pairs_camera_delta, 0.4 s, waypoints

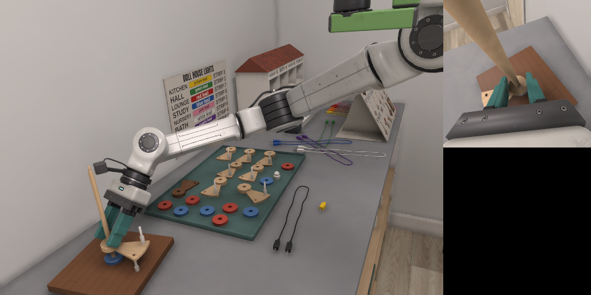R -249 197 713, -38 90 -20, -76 -18 62, 38. Base. Camera 509, -10 -92 -38

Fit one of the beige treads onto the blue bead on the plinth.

position x=+1 y=+10 z=+4 rotation rx=+0.2 ry=+0.3 rz=-0.3 grip=-8 | base forward=+0 left=+0 turn_left=+0.0
